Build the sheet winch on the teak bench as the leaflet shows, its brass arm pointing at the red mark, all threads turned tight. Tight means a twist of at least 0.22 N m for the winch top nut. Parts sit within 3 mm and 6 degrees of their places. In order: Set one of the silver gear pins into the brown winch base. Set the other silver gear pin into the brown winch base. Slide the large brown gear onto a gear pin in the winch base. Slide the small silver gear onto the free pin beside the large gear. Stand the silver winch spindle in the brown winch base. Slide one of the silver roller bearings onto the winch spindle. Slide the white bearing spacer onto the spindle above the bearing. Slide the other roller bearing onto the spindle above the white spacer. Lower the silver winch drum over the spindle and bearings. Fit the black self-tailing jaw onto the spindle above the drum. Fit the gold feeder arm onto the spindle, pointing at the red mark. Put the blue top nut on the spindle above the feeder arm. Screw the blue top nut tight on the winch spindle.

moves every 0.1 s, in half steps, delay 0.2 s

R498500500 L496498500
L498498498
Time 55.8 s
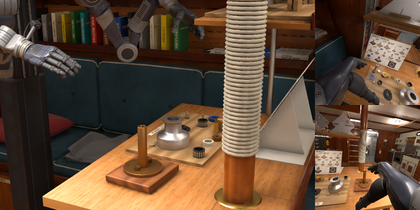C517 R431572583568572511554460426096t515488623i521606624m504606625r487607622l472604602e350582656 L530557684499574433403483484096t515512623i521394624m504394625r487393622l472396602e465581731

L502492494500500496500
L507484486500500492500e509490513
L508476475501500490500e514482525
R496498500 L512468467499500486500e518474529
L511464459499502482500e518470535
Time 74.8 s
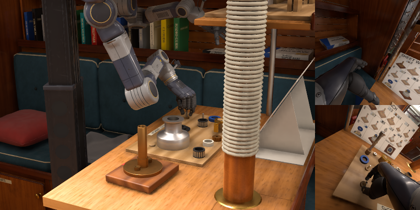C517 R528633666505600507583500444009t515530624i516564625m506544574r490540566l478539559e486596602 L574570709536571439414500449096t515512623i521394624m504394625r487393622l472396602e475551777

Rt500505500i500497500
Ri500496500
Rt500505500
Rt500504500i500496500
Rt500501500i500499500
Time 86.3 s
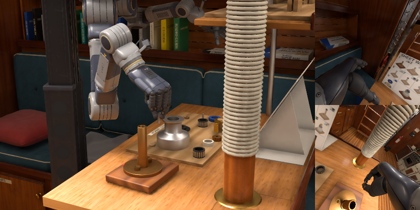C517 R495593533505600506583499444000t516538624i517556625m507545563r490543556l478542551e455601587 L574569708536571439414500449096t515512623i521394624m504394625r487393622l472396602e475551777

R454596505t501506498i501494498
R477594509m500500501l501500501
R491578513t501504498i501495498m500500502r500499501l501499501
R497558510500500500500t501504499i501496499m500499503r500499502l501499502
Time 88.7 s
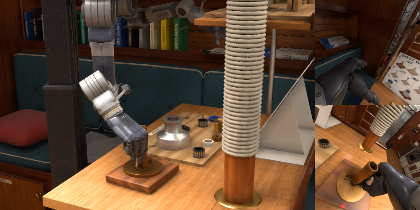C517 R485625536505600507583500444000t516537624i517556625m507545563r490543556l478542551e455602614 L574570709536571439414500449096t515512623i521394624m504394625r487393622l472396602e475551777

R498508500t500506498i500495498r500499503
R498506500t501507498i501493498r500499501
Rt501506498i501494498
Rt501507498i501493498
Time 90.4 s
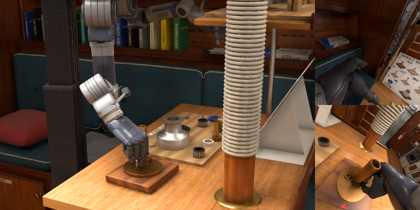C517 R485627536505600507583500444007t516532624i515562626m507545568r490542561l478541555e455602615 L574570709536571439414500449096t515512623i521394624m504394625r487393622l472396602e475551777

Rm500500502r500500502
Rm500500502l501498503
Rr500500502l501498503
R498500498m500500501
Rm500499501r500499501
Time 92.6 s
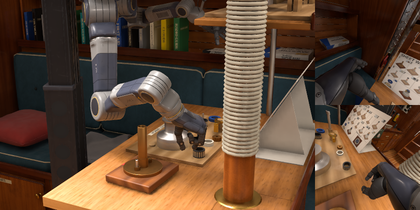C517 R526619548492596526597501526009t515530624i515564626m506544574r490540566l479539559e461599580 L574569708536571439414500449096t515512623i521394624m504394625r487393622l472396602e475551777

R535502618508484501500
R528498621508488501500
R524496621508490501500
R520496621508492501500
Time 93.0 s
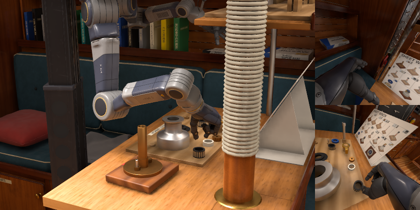C517 R536620574486594530592501539009t515530624i515564626m506544574r490540566l479539559e462601587 L574570709536571439414500449096t515512623i521394624m504394625r487393622l472396602e475551777

R520496621506494502500
R518498621506494502500
R516498621508494503500
R516500621508494503500
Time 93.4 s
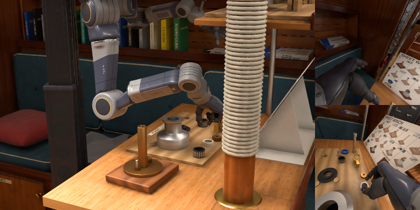C517 R541619602482592534589501545009t515530624i515564626m506544574r490540566l479539559e460602593 L574570709536571439414500449096t515512623i521394624m504394625r487393622l472396602e475551777

R516502621506494502500
R515508619506492502500e519496489
R513512615508492501500
R510516596506494502500
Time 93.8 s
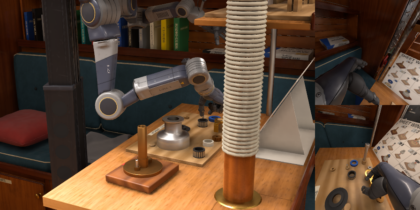C517 R544620629478590537587501550009t515530624i515564626m506544574r490540566l479539559e463602592 L574570709536571439414500449096t515512623i521394624m504394625r487393622l472396602e475551777

R507518576506496502500
R503520552504496502500
R500520532
R499518516502498500500
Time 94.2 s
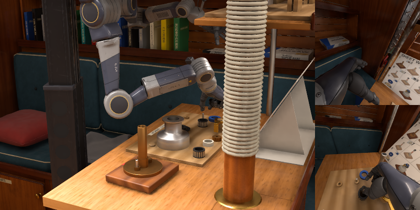C517 R546623650474588540584501554009t515530624i515564626m506544574r490540566l479539559e468601592 L574570709536571439414500449096t515512623i521394624m504394625r487393622l472396602e475551777

R499516508
R498508502
hold
hold
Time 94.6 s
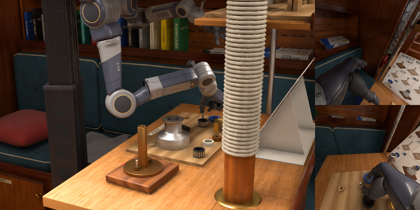C517 R547627654473588540583501556009t515530624i515564626m506544574r490540566l479539559e469601592 L574570709536571439414500449096t515512623i521394624m504394625r487393622l472396602e475551777

hold
R494512504
R493522510502500500500
R491522513
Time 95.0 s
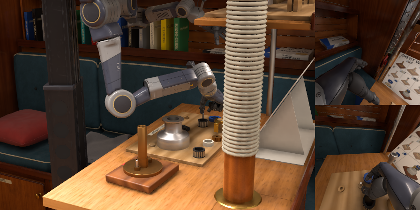C517 R546628654473588540583500555009t515530624i515564626m506544574r490540566l479539559e468601592 L574570709536571439414500449096t515512623i521394624m504394625r487393622l472396602e475551777

R491518511
R490514507500500498500
R492510504
hold
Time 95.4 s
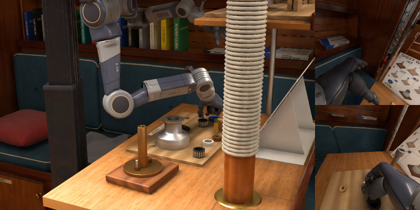C517 R545633657473587540583500556009t515530624i515564626m506544574r490540566l479539559e466601593 L574570709536571439414500449096t515512623i521394624m504394625r487393622l472396602e475551777

hold
hold
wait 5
Rt499505500i500494500
hold
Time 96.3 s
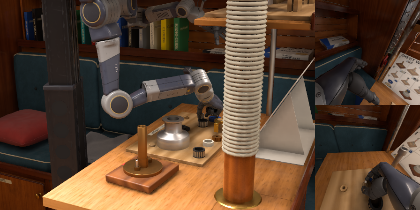C517 R544633657473587540583500556009t515530624i515564626m506544574r490540566l479539559e466601594 L574570709536571439414500449096t515512623i521394624m504394625r487393622l472396602e475551777

Rt500505500i501494500
Rt500501500i500497499
Rt501508498i502490497m500500499r500500499l500500499
Rt500502500i500499500m500499500r499500500l500501500
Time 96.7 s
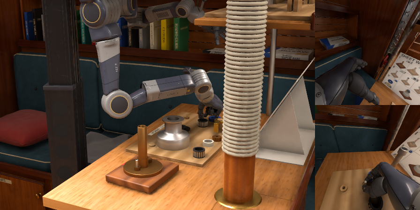C517 R544633657473587540583500556001t515535624i516557626m506544574r490540566l479539559e466601594 L574570709536571439414500449096t515512623i521394624m504394625r487393622l472396602e475551777

Rt501506498i501494498m500500499
Rt501514495i502486494m500500497r500500497l500501498
Rt502516494i503483493m500500497l501500497
Rt502514495i503486494m500500497l501500497
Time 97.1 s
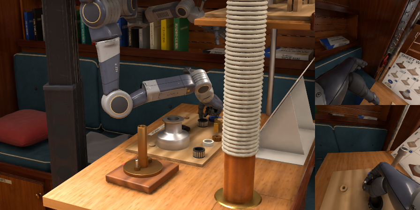C517 R545633657473587540583500556000t515537624i516555625m506544573r490540565l478540559e466601594 L574570709536571439414500449096t515512623i521394624m504394625r487393622l472396602e475551777

Rm500500497r500500497l501501498
Rm500500497l500500498
R498496500m500500497r500500497l500500498
R498488500
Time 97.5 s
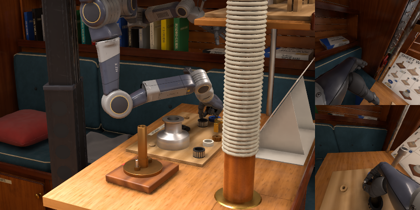C517 R545633657473587540583500556000t515537624i518554625m506544569r490540561l479540555e466601594 L574570709536571439414500449096t515512623i521394624m504394625r487393622l472396602e475551777

R500476496m500500497r500501497l500501498
R503456488500498500500
R509434477500496500500m500500497r500501498l500501498
R508410469498488500500
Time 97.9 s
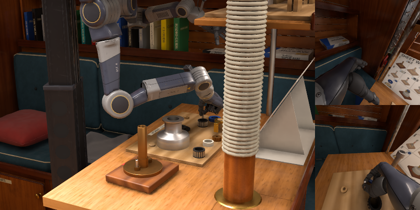C517 R545628656473588540583499556000t515537624i518554625m506544566r490541558l478541553e467601593 L574570709536571439414500449096t515512623i521394624m504394625r487393622l472396602e475551777

R502392466496482498500m500501498r500501498l500501498
R486386471496472496500e568472464
R469390478494462494500e570466462
R447406487491454491500t503514495r499501499
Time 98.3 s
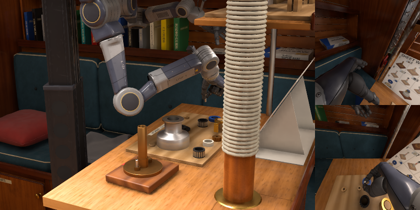C517 R545606650470589534575499567000t515537624i518554625m506545563r490542556l478542551e479597587 L574570709536571439414500449096t515512623i521394624m504394625r487393622l472396602e475551777

R430424496491448489500
R418442505493444488500
R411456512493442486500
R405470518495442486500e527478480
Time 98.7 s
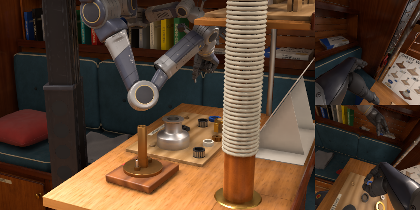C517 R531589648469593517545499589000t516537624i518554625m506545563r490543555l478542551e489591583 L574570709536571439414500449096t515512623i521394624m504394625r487393622l472396602e475551777

R403482522497442486500e528470462
R401490520499444486500e526468464
R401494516501444486500e526470472
R400498508501442486500e521478483
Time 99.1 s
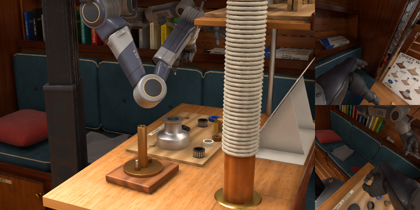C517 R511584652476597501504500600000t516537624i518554625m506545563r490543555l478542551e495586577 L574570709536571439414500449096t515512623i521394624m504394625r487393622l472396602e475551777

R402502500503442488500e517480485
R409508480505442492500e504480474
R421514457504444494500e493480456
R445522427502452500500e478472429
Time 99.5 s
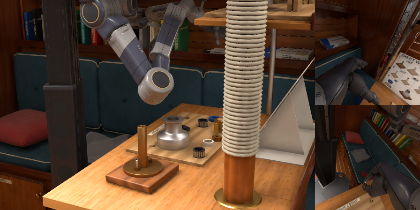C517 R491585651487599494461500592000t516537624i518554625m506545563r490543555l478542551e498581572 L574570709536571439414500449096t515512623i521394624m504394625r487393622l472396602e475551777

R470530402498460504500e464452400
R495534388495472508500e451434389
R515536385493484512500e441426395
R529536386491494513500t504514495r500501500e444420409
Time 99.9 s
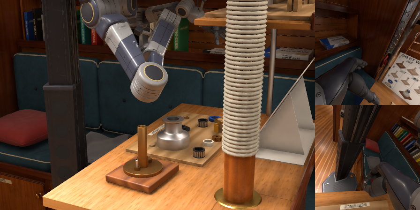C517 R484591632489599489435501576000t516537624i518554625m506545563r490543555l478542551e490571553 L574569709536571439414500449096t515512623i521394624m504394625r487393622l472396602e475551777

R537534387489500513500e452426431
R541534389489504513500e461428448
R541536389489504513500e476426461
R539538387489502513500e484438473
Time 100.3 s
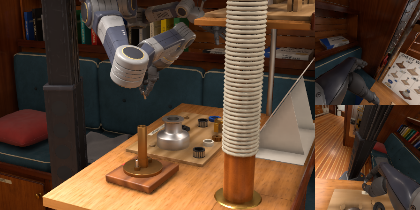C517 R491599607479596483434499575000t517537624i518554625m506545563r490543556l478542551e479555536 L574569709536571439414500449096t515512623i521394624m504394625r487393622l472396602e475551777

R533538388489502511500e493446482
R527542388489502511500e499454488
R521544386489502511500e500474494
R509546389489500509500e494492496
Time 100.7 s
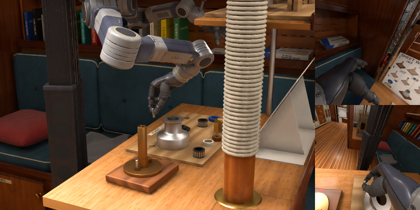C517 R499608581469592476436499577000t518537624i518554625m506545563r490543556l478542551e476543532 L574570709536571439414500449096t515512623i521394624m504394625r487393622l472396602e475551777

R499548394490498507500e492502499
R487544413494498504500e490506499
R480538435496498502500
R477528455496496502500
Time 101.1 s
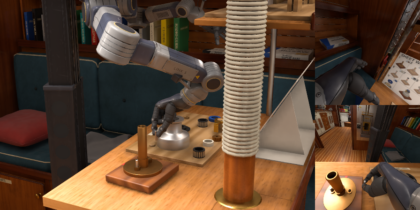C517 R499618558464588471436499577000t518537624i518554625m506545563r490543556l478542551e473542531 L574569708536571439414500449096t515512623i521394624m504394625r487393622l472396602e475551777

R478520471
R483514483
R487510489
hold
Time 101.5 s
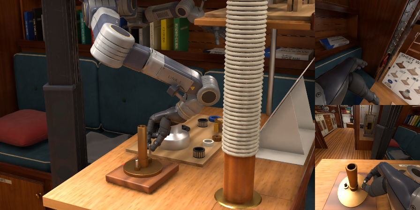C517 R494623551463587469435499576000t518537624i518554625m506545563r490543556l478542551e470544530 L574569708536571439414500449096t515512623i521394624m504394625r487393622l472396602e475551777

R496500500
Rt501514495i501486494
hold
hold
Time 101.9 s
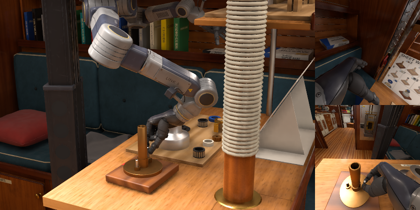C517 R494624550463587469434500576000t518537624i518554625m506545563r490543556l478542551e470544530 L574569708536571439414500449096t515512623i521394624m504394625r487393622l472396602e475551777

hold
hold
R500500502
hold
hold
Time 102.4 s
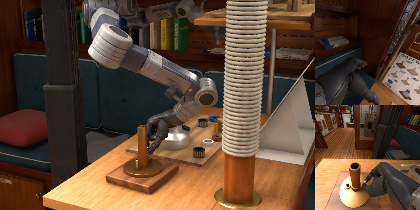C517 R494624550463587468434500576000t517537624i517554625m506545563r490543556l478542551e470544530 L574569708536571439414500449096t515512623i521394624m504394625r487393622l472396602e475551777

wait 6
R498500502
hold
R498502502t500514495i502487495
R498504502
R498506500
R498506500
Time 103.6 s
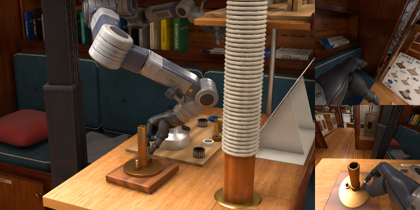C517 R494624551463587469434500576000t516537624i518554625m506545563r490543556l478542551e470544531 L574569708536571439414500449096t515512623i521394624m504394625r487393622l472396602e475551777

R498506500t502512496i501487495
R498506500t502511496i501488495
R498508500t502510497i501489496
R498510500t501509497i501490496
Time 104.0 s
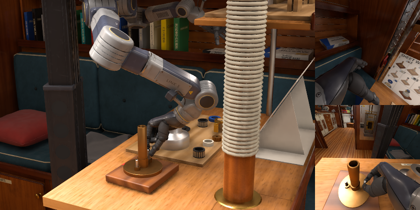C517 R494626550463587469435500576000t516537624i517554625m506545563r490543556l478542551e470545531 L574569708536571439414500449096t515512623i521394624m504394625r487393622l472396602e475551777

hold
R498502500i501491496
Rt501508498i501491497
Rt501509497
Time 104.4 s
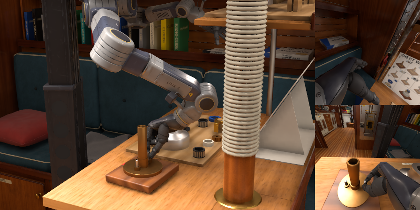C517 R494627551463587469434500576000t516537624i516554625m506545563r490543556l478542551e471546531 L574569709536571439414500449096t515512623i521394624m504394625r487393622l472396602e475551777

R498500500t501511496i502488495
Rt501510497i502489496
Rt501507498i501493497
Rt500502499i500498499
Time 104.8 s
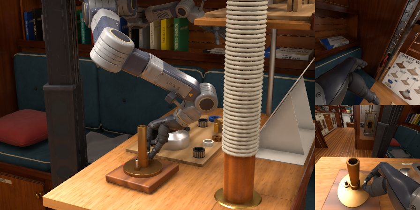C517 R494628551463587469434500576000t516537624i516554625m506545563r490543556l478542551e471546531 L574569709536571439414500449096t515512623i521394624m504394625r487393622l472396602e475551777

Rt500499500i500501500
Rt500498500i500502500
R498498500t500497500i499503500
Rt500496500i499504500
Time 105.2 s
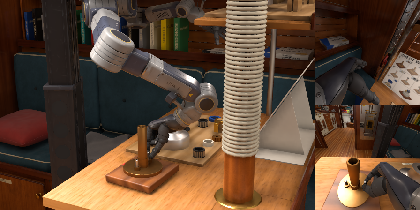C517 R494628550463587468435500576000t515535624i516556625m506545563r490543556l478542551e471546531 L574569708536571439414500449096t515512623i521394624m504394625r487393622l472396602e475551777

Ri499505500m500500501r500499501l500500501
Rm500500502r500498504l500498504
Ri500503500m500499507l501497504
Rm500499504r500498506l501499503
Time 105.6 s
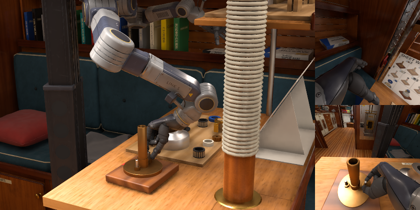C517 R494627550463587469435500576006t515531624i516561625m507545564r490542557l478541552e470546531 L574569708536571439414500449096t515512623i521394624m504394625r487393622l472396602e475551777

Rm500498505r500500504l500500502
Rm500499504r500500504l500500502
Rr500501503
Rr500500502l501500502
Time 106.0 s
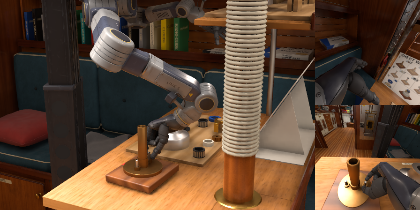C517 R494627550463587468435500576006t515531624i516563625m507542570r490541563l478540556e470546531 L574569708536571439414500449096t515512623i521394624m504394625r487393622l472396602e475551777

Rm500501502r500500502
Rl500500502
R498498500r500499501l500500502
R502496504t499494500i499506500
R519490517500502500500t499486500i499514500
R542484533500508498500t500487500l501499501e537500510
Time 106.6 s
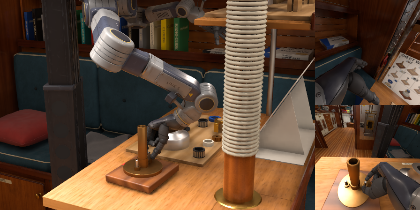C517 R494627550463587469435500576007t515531624i516563625m507543573r490540566l478540559e471546531 L574569708536571439414500449096t515512623i521394624m504394625r487393622l472396602e475551777

R569482552502518498500e551504517
R590482561502526496500e566512526
R600490564504532496500e564518532
R602496562504536494500e562520536
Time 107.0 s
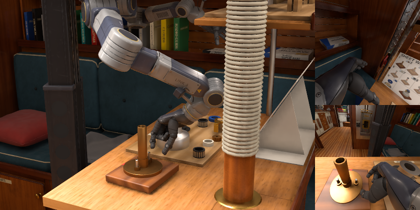C517 R506624559461588473442500582027t515518624i515576625m507543574r490540566l479539560e481547535 L574570708536571439414500449096t515512623i521394624m504394625r487393622l472396602e475551777

R598498564504538494500e557518539
R594500568501540492500e553516539
R591500575501540492500e546512537
R587500581501540492500e542512537
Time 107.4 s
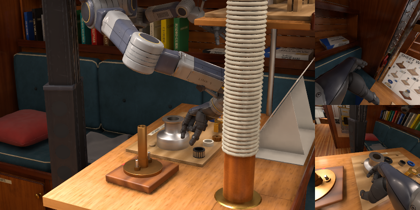C517 R529623574459590486467499594028t515517624i515577625m507543574r490540566l479539560e494551543 L574569709536571439414500449096t515512623i521394624m504394625r487393622l472396602e475551777

R581500585501540492500e536514536
R573500586500540494500e532512534
R559506574500536494500e524512527
R544512559500528494500
